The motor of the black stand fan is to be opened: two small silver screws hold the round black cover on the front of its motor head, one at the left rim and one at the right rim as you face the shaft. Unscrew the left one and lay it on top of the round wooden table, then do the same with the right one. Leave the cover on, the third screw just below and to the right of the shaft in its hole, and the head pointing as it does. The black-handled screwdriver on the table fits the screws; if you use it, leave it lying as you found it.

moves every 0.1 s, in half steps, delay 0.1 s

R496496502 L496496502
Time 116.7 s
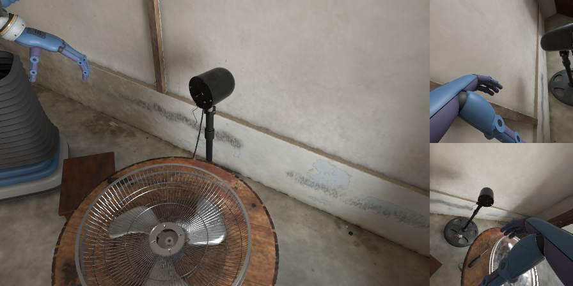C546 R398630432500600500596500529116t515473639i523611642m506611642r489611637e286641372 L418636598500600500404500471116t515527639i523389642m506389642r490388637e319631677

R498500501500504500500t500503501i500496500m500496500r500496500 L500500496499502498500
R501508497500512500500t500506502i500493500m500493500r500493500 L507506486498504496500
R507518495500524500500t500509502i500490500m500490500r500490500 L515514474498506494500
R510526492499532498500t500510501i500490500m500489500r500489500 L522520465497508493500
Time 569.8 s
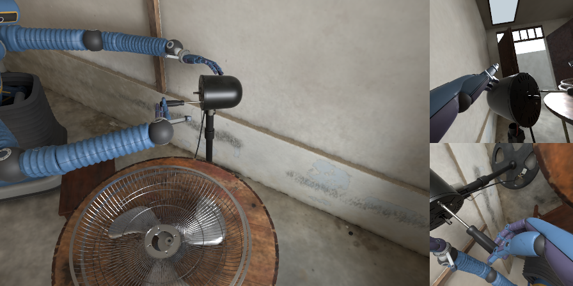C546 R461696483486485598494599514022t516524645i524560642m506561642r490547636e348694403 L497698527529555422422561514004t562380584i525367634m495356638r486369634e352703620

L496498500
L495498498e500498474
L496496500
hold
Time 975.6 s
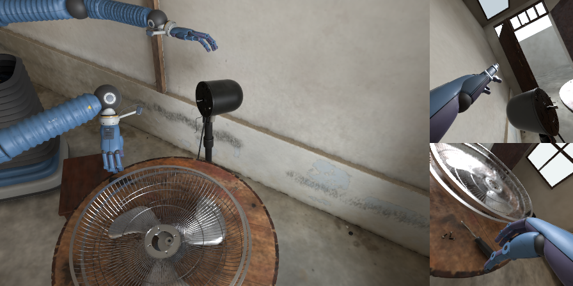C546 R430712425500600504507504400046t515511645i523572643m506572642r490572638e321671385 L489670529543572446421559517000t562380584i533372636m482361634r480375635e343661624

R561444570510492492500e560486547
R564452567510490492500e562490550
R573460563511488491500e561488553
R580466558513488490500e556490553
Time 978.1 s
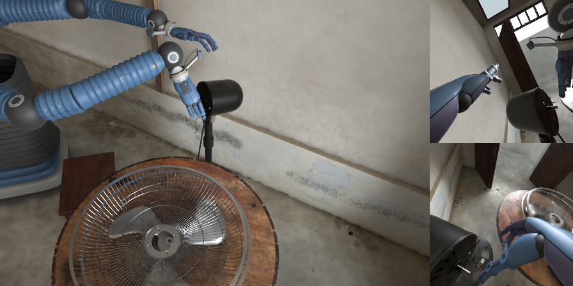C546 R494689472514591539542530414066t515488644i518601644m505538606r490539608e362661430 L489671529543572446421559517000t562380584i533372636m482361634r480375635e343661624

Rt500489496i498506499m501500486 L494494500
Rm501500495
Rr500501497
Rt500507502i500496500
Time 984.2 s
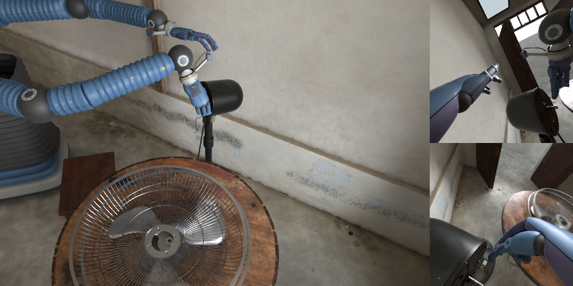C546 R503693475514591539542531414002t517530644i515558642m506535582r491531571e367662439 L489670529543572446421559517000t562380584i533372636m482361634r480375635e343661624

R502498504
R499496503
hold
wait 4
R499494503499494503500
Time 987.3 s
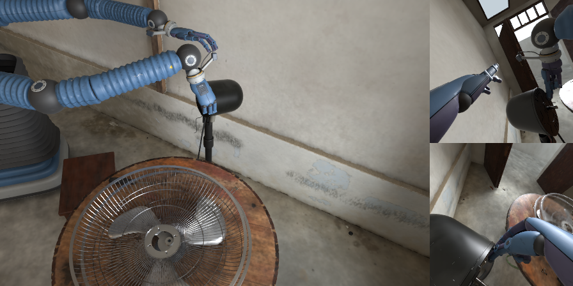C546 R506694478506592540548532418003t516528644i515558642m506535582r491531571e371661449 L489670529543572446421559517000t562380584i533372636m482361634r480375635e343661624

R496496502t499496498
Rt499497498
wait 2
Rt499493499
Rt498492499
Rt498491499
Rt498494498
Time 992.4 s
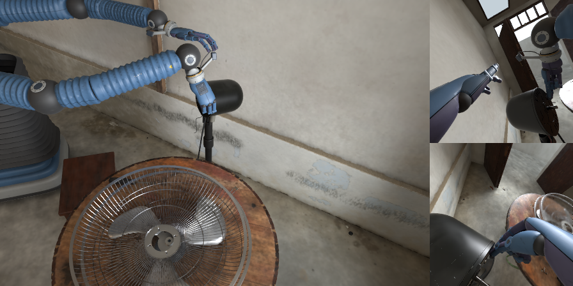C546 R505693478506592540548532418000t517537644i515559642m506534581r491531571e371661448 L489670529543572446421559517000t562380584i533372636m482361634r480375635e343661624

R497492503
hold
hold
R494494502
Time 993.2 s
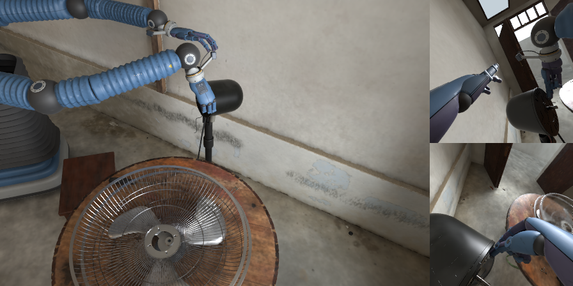C546 R505693479506592540548532418000t518537644i515559642m506534581r491531571e371661448 L489670529543572446421559517000t562380584i533372636m482361634r480375635e343661624

hold
hold
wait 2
R494494502
hold
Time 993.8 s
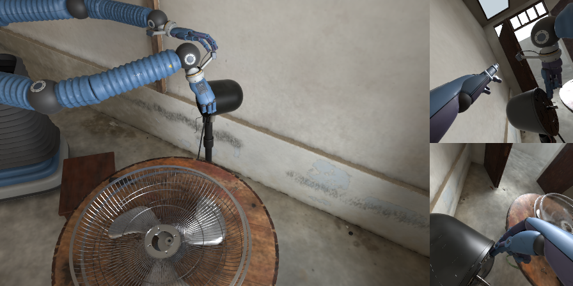C546 R505693479506592540548532418000t518537644i515559642m506534581r491531571e371661448 L489670529543572446421559517000t562380584i533372636m482361634r480375635e343661624

hold
hold
Rt500506500
hold
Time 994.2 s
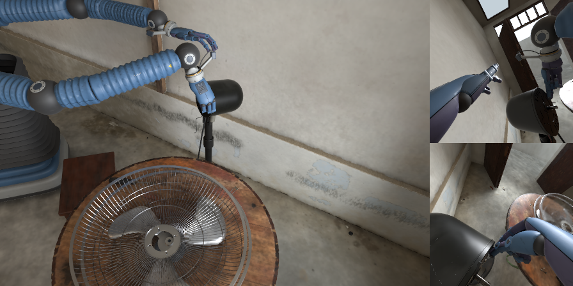C546 R505693479506592540548532418000t518538644i515559642m506534581r491531571e371661448 L489670529543572446421559517000t562380584i533372636m482361634r480375635e343661624

Rt500506499
Rt500506499
R498496501
Rt500506499
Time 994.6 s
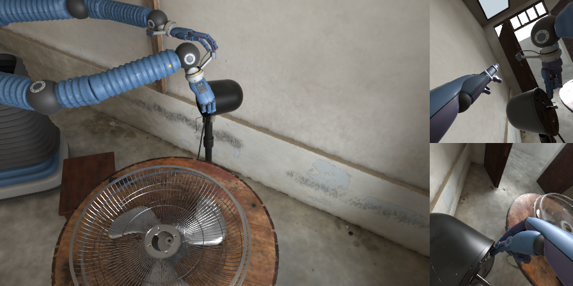C546 R505693479506592540548532418000t518540644i515560643m506534581r491531571e371661448 L489670529543572446421559517000t562380584i533372636m482361634r480375635e343661624

hold
hold
hold
hold
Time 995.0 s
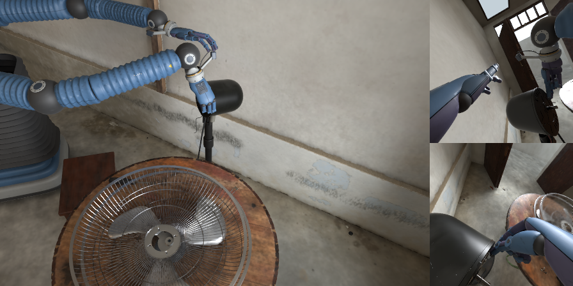C546 R505693479506592540548532418000t518540644i515560643m506534581r491531571e371661448 L489670529543572446421559517000t562380584i533372636m482361634r480375635e343661624

hold
hold
hold
hold
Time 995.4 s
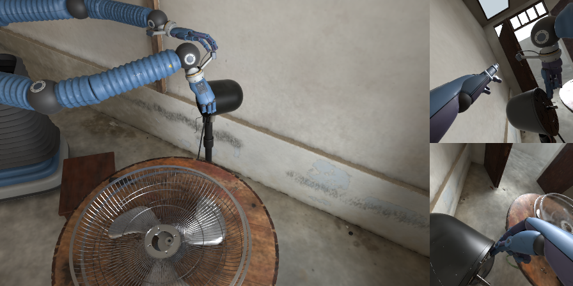C546 R505693479506592540548532418000t518540644i515560643m506534581r491531571e371661448 L489670529543572446421559517000t562380584i533372636m482361634r480375635e343661624

R496496502500498500500
R496496502500496500500
R497496503500494500500
hold
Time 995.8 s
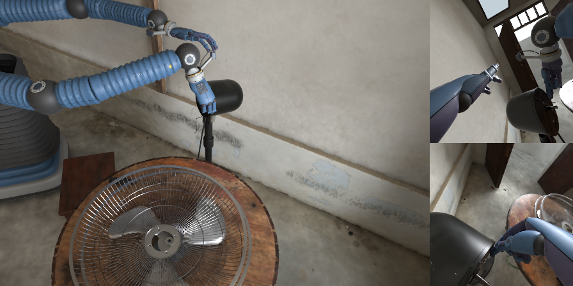C546 R505693479505592540549532419000t518540644i515561643m506534581r491531571e371661448 L489670529543572446421559517000t562380584i533372636m482361634r480375635e343661624

hold
hold
hold
hold
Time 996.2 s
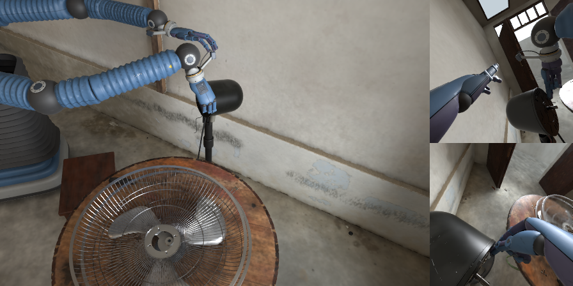C546 R505693479505592540550532420000t518540644i515561643m506534581r491531571e371661448 L489670529543572446421559517000t562380584i533372636m482361634r480375635e343661624

hold
R496496502500498500500
hold
hold
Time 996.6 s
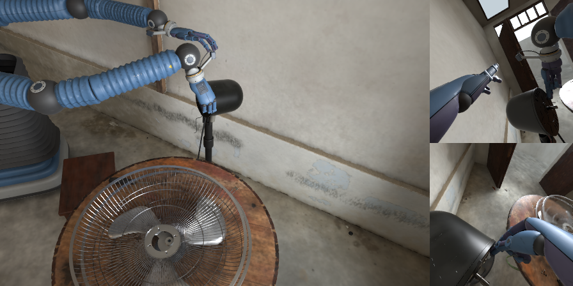C546 R505693479504592540551532420000t518540644i515561643m506534581r491531571e371661448 L489670529543572446421559517000t562380584i533372636m482361634r480375635e343661624

hold
R496494502
R494494500
hold
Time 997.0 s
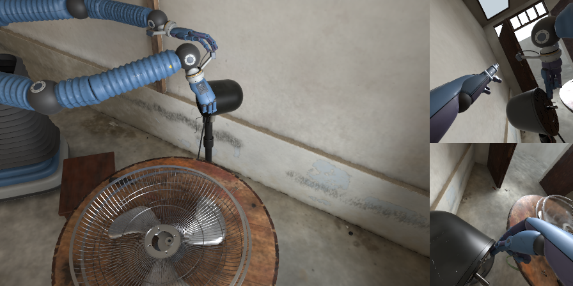C546 R505693479504592540551532420000t518540644i515561643m506534581r491531571e371661448 L489670529543572446421559517000t562380584i533372636m482361634r480375635e343661624

hold
R496494500
hold
hold
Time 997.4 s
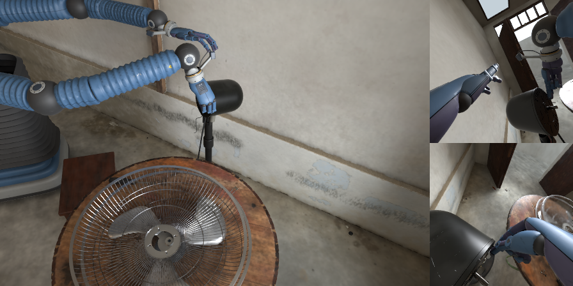C546 R505693479504592540551532420000t518541644i515561643m506534581r491531571e370661447 L489670529543572446421559517000t562380584i533372636m482361634r480375635e343661624

hold
R496496502
hold
hold
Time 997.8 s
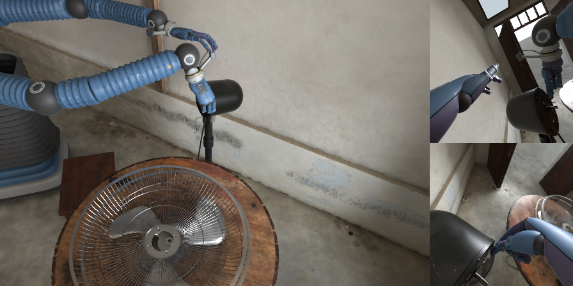C546 R504693479504592540551532420000t518541644i515561643m506534581r491531571e370661447 L489670529543572446421559517000t562380584i533372636m482361634r480375635e343661624

hold
hold
hold
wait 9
Rt499494500i500499500
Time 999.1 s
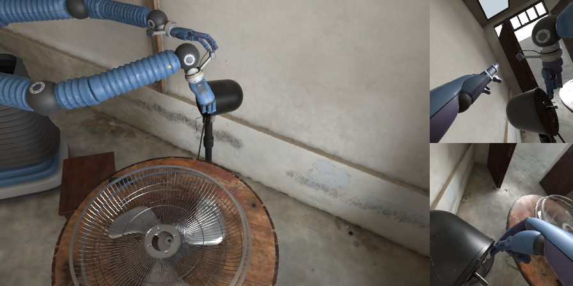C546 R504693479504592540551532420000t518541644i515561643m506534581r491531571e370661447 L489670529543572446421559517000t562380584i533372636m482361634r480375635e343661624

Ri500499500
Rt499494500i500499500
Rt499495500i500501500
hold
hold
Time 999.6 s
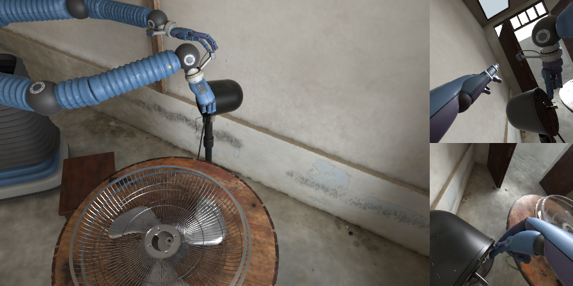C546 R504693479504592540551532420000t518535644i515561643m506534581r491531571e370661447 L489670529543572446421559517000t562380584i533372636m482361634r480375635e343661624

Rt499497500
Rt499497500
Rt499497500
Rt499497500
Rt499497500
Rt499497500
Rt499497500
Rt499497500
R498494501t499497500
R497494499t499497500
Rt499497500
Rt499497500
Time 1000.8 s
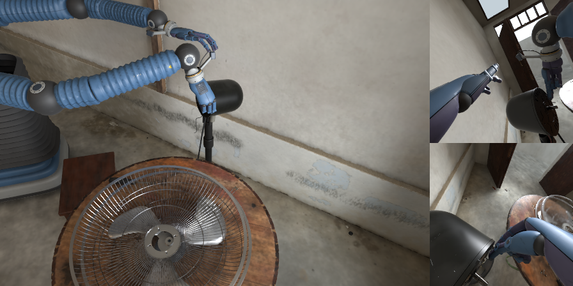C546 R505693479504592540551532420001t517532644i515561643m506534581r491531571e370661447 L489670529543572446421559517000t562380584i533372636m482361634r480375635e343661624

Rt499497500m500501500
Rt499497500
Rt499497500
Rt499497500
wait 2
R479490491
R457484479499502498500
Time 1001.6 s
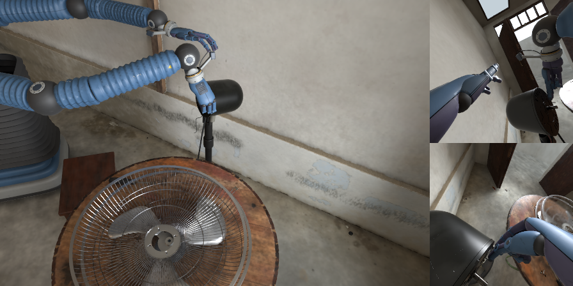C546 R504693478504592540551532420003t517530644i515561643m506534581r491531571e370661447 L490670529543572446421559517000t562380584i533372636m482361634r480375635e343661624

R432478461496506500500
R416478453491510499500e458506414 L491494499
R407480447487514501500e452506414
R406482446487516501500e449504419 L494496502
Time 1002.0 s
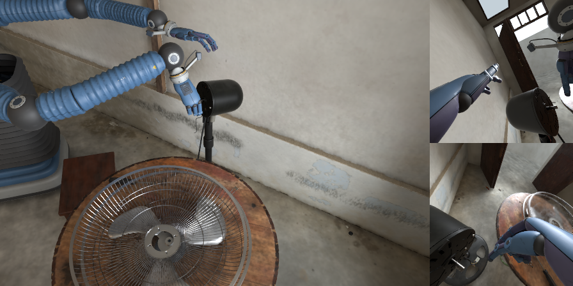C546 R490690469508593535547528416003t517530644i515561643m506534581r491531571e362662430 L489670528543572446421559517000t562380584i533372636m482361634r480375635e343661624

R410488444486516502500 L495496504
R410494440484518502500
R414502438486520503500
R415508436486520503500e456508447
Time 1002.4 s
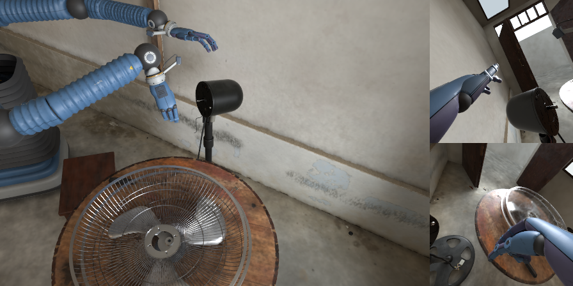C546 R471689457512596524535518408003t517530644i515561643m506534581r491531571e351663413 L490671529543572446421559517000t562380584i533372636m482361634r480375635e343661624

R417514435485520506500e456510451
R417514435485522506500e458510455
R419516434488522507500e453512454
R421516433490520506500
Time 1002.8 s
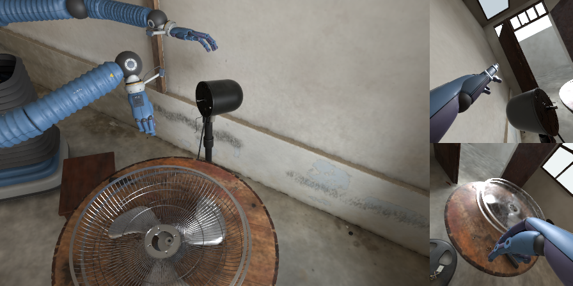C546 R454692442512599512520510403003t517530644i515561643m506534581r491531571e339664400 L489671529543572446421559517000t562380584i533372636m482361634r480375635e343661624

R421516435490520508500
R419526436490520508500
R424540442492518508500
R430550446494514507500
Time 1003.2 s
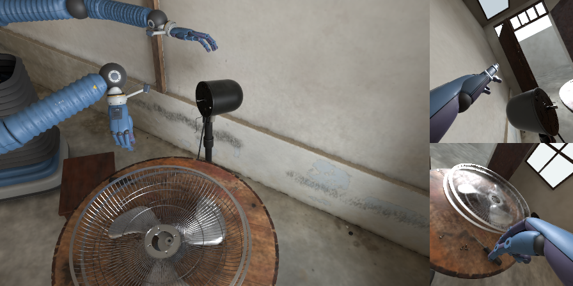C546 R437698428509600504506504400003t517530644i515561643m506534581r491531571e328667390 L489671529543572446421559517000t562380584i533372636m482361634r480375635e343661624

R438554454494512507500 L494494500
R445548462496510506500
R458538472498508505500
R470524480 L494496502
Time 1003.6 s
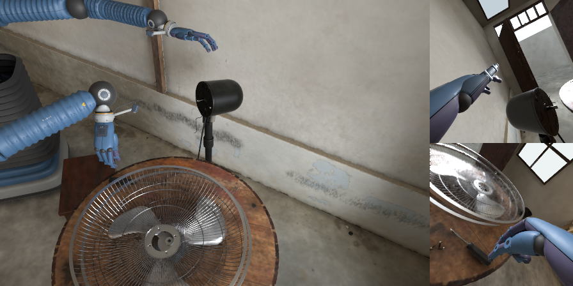C546 R425709418505600500497500400003t517530644i515561643m506534581r491531571e317671383 L489670529543572446421559517000t562380584i533372636m482361634r480375635e343661624

R484510492499502503500
hold
hold
R498496501
